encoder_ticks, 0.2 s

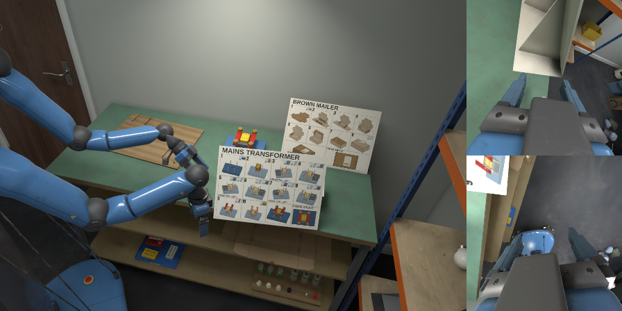R joints 3 27 81 0 -108 -3, 590 -241 997, 0 0 -100, 0 -100 0, 94. L joints -10 23 71 36 -57 -30, 684 2 991, 51 -58 -64, -57 -78 25, 70. Torso joints 799. Base. Camera 389 -942 1936, 32 69 -65, 92 -38 4
2080,2356,2972,2047,816,2015,94,1937,2315,2857,2452,1399,1712,70,799,0,0,2048

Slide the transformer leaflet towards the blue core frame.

2080,2356,2972,2048,816,2016,94,1901,2317,2837,2491,1449,1823,70,799,0,0,2048
